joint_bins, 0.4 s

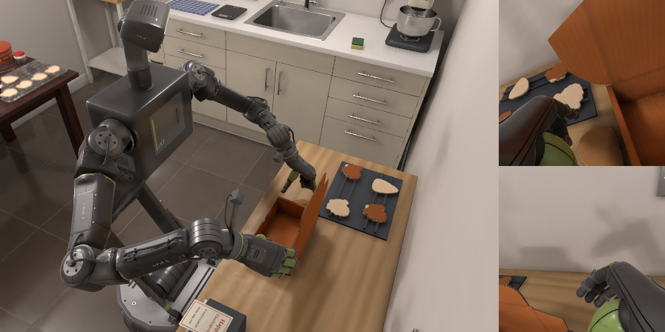R joints 54 56 -36 99 80 -59 51, 564 -221 242, 7 70 -71, 99 -10 0, 46, tips 15 17 124, 21 77 125, 4 78 125, -12 78 122, -27 80 109. L joints 39 39 -46 114 28 -83 66, 506 154 60, 4 -21 -98, -98 -19 0, 71, tips 15 12 123, 15 -104 124, 6 -44 74, -10 -40 66, -21 -39 59. Torso joints 444. Base. Camera 724 -776 1012, -30 68 -66, 90 43 3

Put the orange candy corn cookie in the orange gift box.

128 128 128 128 128 128 128 121 128 128 128 128 128 128 128 128 128 128 128 128 128 128 128 119 124 118 117 114 145 132 188 128 128 128 128 128 128 128 128 128 128 128 128 128 128 128 129 128 128 128
